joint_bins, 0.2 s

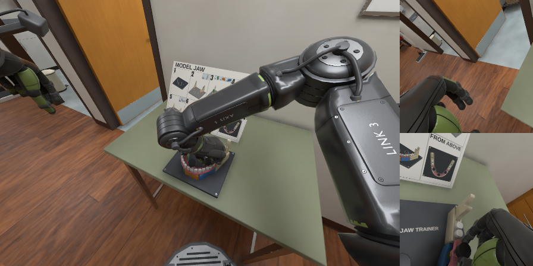R joints 113 5 -109 110 -82 102 -15, 378 -43 955, 0 1 -100, 39 -92 -1, 8, tips 11 31 123, 17 63 124, 6 45 62, -10 43 56, -22 42 51. L joints 131 69 -96 112 79 -102 66, 434 371 1156, 1 1 -100, -86 -50 -2, 40, tips 15 -19 125, 24 -74 126, 6 -74 125, -10 -40 66, -22 -39 59. Torso joints 381. Base. Head -3 44. Camera 104 0 1354, 72 -3 -70, -5 -100 0

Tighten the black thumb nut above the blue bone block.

124 123 127 104 156 136 165 0 129 128 127 128 128 128 128 128 128 128 128 128 128 128 128 128 128 128 128 128 128 128 106 128 128 128 128 128 128 128 128 128 128 128 128 128 128 128 128 128 128 128 128 128
